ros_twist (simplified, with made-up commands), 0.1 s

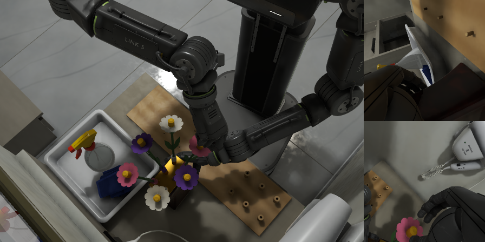R 437 51 1122, 19 -21 -96, 36 92 -13, 28, tips 13 19 105, 20 59 105, 5 60 105, -8 34 55, -18 33 50. L 500 -9 831, 89 -8 -45, 8 100 -1, 62, tips 13 -2 104, 17 -76 105, 3 -79 105, -11 -79 103, -23 -86 87. Base. Camera 687 201 1912, -29 -25 -92, -52 85 -6

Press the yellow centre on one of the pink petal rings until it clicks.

right_twist: {linear: {x: 0.000, y: 0.000, z: 0.000}, angular: {x: 0.00, y: 0.00, z: 0.00}}
right_gripper: {position: 0.027}
right_thumb: {thumb_x: 0.000, thumb_y: 0.000, thumb_z: 0.000}
right_index: {index_x: 0.000, index_y: 0.000, index_z: 0.000}
right_middle: {middle_x: 0.000, middle_y: 0.000, middle_z: 0.000}
right_ring: {ring_x: 0.000, ring_y: 0.000, ring_z: 0.000}
right_little: {little_x: 0.000, little_y: 0.000, little_z: 0.000}
left_twist: {linear: {x: 0.000, y: 0.000, z: 0.000}, angular: {x: 0.00, y: 0.00, z: 0.00}}
left_gripper: {position: 0.059}
left_thumb: {thumb_x: 0.000, thumb_y: 0.000, thumb_z: 0.000}
left_index: {index_x: 0.000, index_y: 0.015, index_z: 0.000}
left_middle: {middle_x: 0.000, middle_y: 0.014, middle_z: 0.000}
left_ring: {ring_x: 0.000, ring_y: 0.014, ring_z: 0.000}
left_little: {little_x: 0.000, little_y: 0.000, little_z: 0.000}
cmd_vel: {linear: {x: 0.000, y: 0.000}, angular: {z: 0.00}}
